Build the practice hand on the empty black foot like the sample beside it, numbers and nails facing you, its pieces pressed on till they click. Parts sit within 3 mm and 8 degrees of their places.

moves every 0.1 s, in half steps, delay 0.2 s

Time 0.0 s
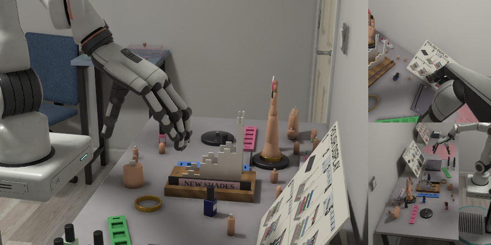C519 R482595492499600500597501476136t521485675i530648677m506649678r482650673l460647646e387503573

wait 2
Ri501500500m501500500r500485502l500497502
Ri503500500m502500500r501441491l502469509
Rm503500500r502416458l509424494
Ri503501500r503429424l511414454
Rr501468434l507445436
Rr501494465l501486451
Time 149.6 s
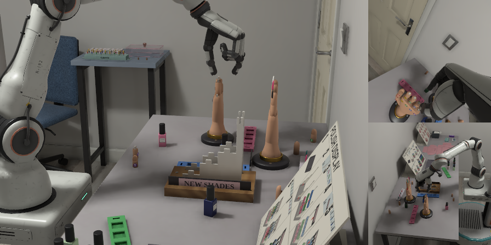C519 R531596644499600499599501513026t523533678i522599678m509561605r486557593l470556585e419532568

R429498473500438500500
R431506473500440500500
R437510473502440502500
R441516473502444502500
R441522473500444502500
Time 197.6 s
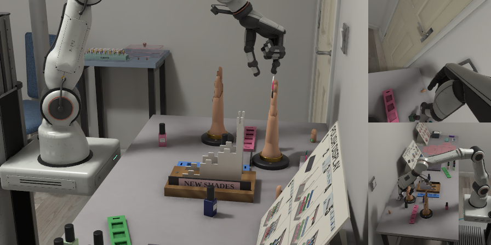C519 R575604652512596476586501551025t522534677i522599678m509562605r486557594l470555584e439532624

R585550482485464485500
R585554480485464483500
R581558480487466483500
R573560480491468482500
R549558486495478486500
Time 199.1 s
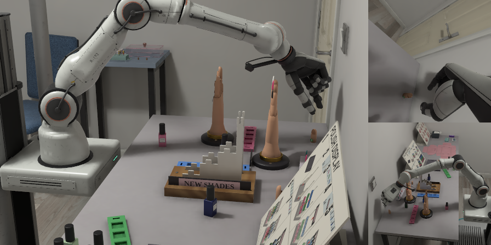C519 R607631645542587472555500583025t522534677i522599678m509562605r486557594l470555584e465550622

R498538498e502542500
R498530500e500538500
R498512500e500520500
hold
hold
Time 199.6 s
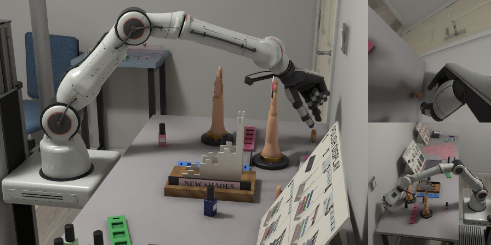C519 R607641645542587472555500583025t522534677i522599678m509562605r486557594l470555584e465559622

hold
hold
R500506500500508500500
R500516500500516500500
R500532502500516500500
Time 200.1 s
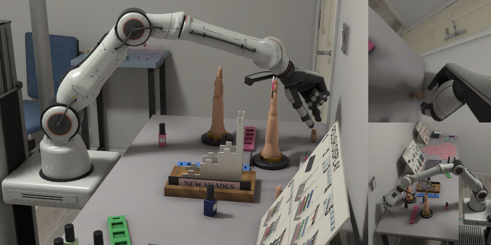C519 R607641645541587471557500582025t522534677i522599678m509562605r486557594l470555584e465559623

R500540502500512498500
R498540500500506498500
R498532498
R498518498
R498508498500500500500
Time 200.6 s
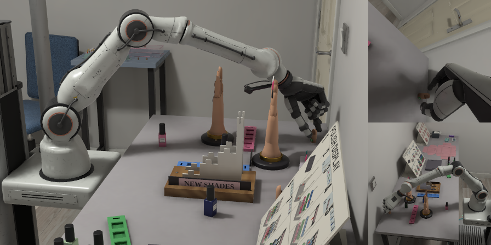C519 R608651645538587468565500576025t522534677i522599678m509562605r486557594l470555584e467561624

hold
hold
hold
R494496500
R490498500
R492498500
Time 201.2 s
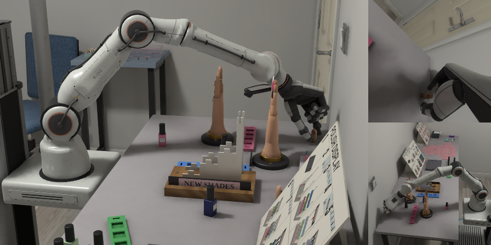C519 R607652645538587468565500576025t522534677i522599678m509562605r486557594l470555584e467561624

hold
hold
Rt500504500i500495500
hold
Ri500495500
Rt500504500i500495500
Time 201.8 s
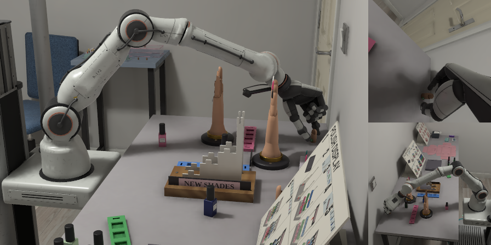C519 R606652645538587468565500576020t522537676i522596678m509562605r486557594l470555584e466560624

Ri500495500
Rt500504500i500495500
Rt499504500i500495500
Rt499504500i500494500
Rt499504500i500494500
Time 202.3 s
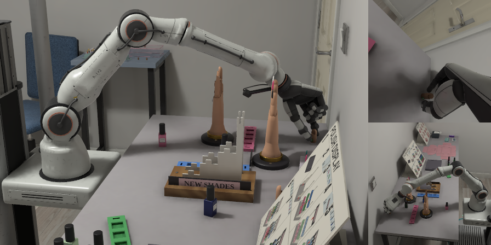C519 R606652645538587468565500576012t522542677i522589678m509562605r486557594l470555584e466560624

Rt500504500i500494500
Rt500504500i501494500
Rt500504500i501494500
Rt500502499i500497499
Rt501506498i501494497m500500497r500500497l500501498
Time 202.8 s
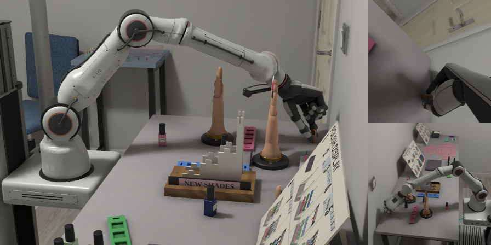C519 R606652645538587468565500576004t521547677i523582679m509562606r486557594l470555584e466560624

Rt501510497i501491496m500499495r500500496l501501496
Rr500500496
Rt501510497m500500495r500500496l501501496
Rm500500495r500500496l501501497
Rr500501496l501501497
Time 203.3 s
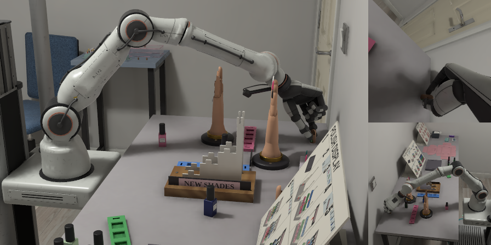C519 R606652645538587468565500576002t521547676i523580678m509561600r486557589l470556580e466560624

Rm500500496r500501496l500501497
Rm500500496r500501496l500501497
hold
Rt502510498m500500496r500501496l500501497
hold
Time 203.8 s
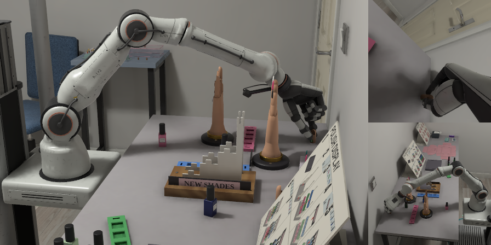C519 R606652645538587468565500576002t521548676i523580678m509562594r486558583l470558575e466560624

Rm500501497r500501497l500501498
Rm500501497r499502498
hold
hold
Rt501505499i501496499m500501500
Rt500499500i500499500m500500501r500499500
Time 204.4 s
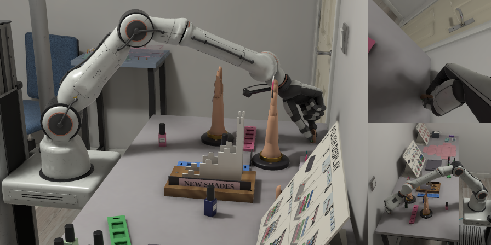C519 R606652645538587468565500576003t521548677i523580678m509563589r486560580l469559573e466560624

Ri500501500
Rt500498500i500501500
Rt500498500i499502500
Rt500497500i499503500
Rt501492500i499511500m500498504r500500504l501497503
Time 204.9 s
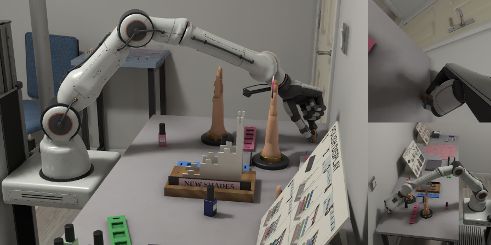C519 R606652645538587468565500576006t521545677i523582678m509563590r486559580l469559573e466560624

Rt501488500i499515500m500497506r500499505l500498504
Rt500492500i499513500m499499510r500499510l501497508
Rt500496500
Rm500500505r500499506l501500503
Rm500500503r500500503l500500502
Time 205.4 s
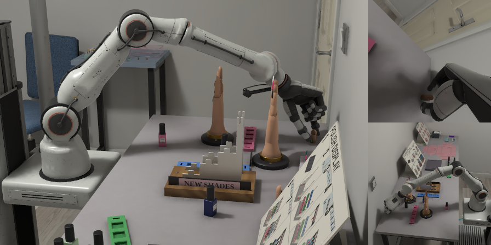C519 R606652645538587468565500576025t521534677i521599678m509561600r486557590l470556581e466560624

Rm500500503r500500503l500500503
Rm500500503
Rm500501503l501500502
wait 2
R498474498
R498452498
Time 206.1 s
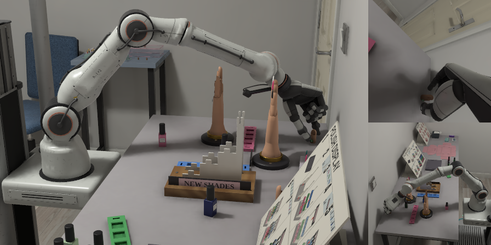C519 R606652645538587468565500576025t521534677i521599678m509561605r486557593l470556584e466560624

R502442496
R506454496
R506472496
R500488496
R498494498
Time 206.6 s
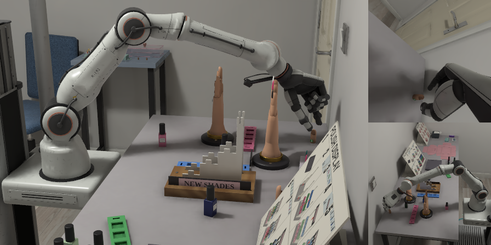C519 R608641645538587468565500576025t521534677i521599678m509561605r486557593l470556584e465559624

hold
hold
hold
R496506496500492500500
R494516494500484500500
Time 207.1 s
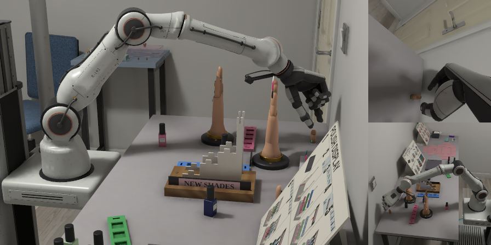C519 R608641645538587468565500576025t521534677i521599678m509561605r486557593l470556584e465559624

R496530492500484500500
R498538494500490500500
R498540496500494500500
R496532498
R496520498
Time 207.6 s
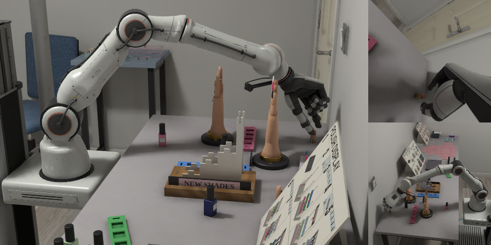C519 R607649644541587472556501583025t521534677i521599678m509561605r486557593l470556584e467561622

R498506498
hold
R498498498
hold
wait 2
R496498500t500506500i500495500
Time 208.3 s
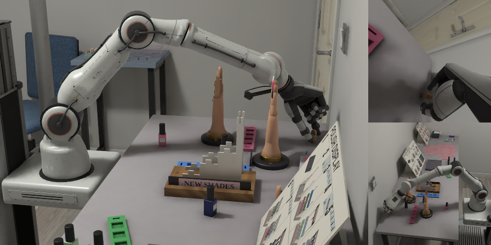C519 R607652644541587472556500583025t521534677i521599678m509561605r486557593l470556584e468561622

R494498500
Ri500495500
R496496498t500505500i500494500
Rt500504500
Rt500504500i500494500
Rt500504500i501494500
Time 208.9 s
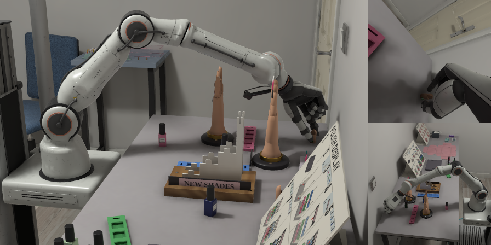C519 R606652644541587472556500583012t522543677i522591678m509561605r486557593l470556584e467561622

Rt500505500i501494500
Rt500505500i501494500
Rt500505500i500494500
Rt500501500i500498500
Rt500504498i500496498
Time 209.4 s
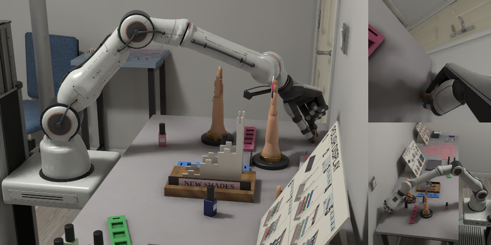C519 R606652644541587472556500583004t522548677i523584679m509562605r486557593l470556584e467561622

Rt500508497i501492497m500500496r500500496l500500497
Rt501511497i502490497l501500496
R498496498m500500495r500500496l501501496
R498482498m500500495r500500496l501501496
R498462498r500500496
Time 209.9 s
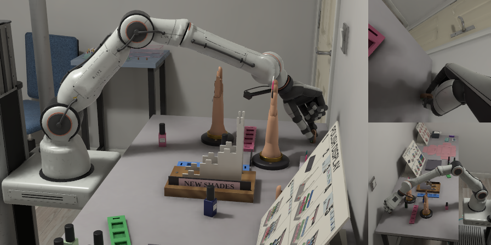C519 R606652644541587472556500583002t522549676i523582678m509562601r486557590l470556580e467561622

R496434498i501491497m500500496r500501496l500501497
R492416500502502500500m500500496r500501496l500501497
R478406501502508500500
R460408504500514500500m500500496r500501496l500501497
R440416507498522500500m500500496l500501497
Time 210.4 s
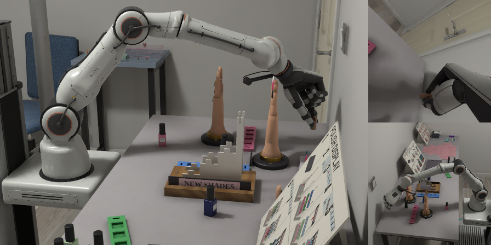C519 R605635644541587472558500582002t522549677i523582678m509562594r486558584l470558575e462556622

R428430511500526500500
R422436512500528500500m500501497r499502498l500501499
R418438510500530502500
R414440510498532502500
R414442510498532502500
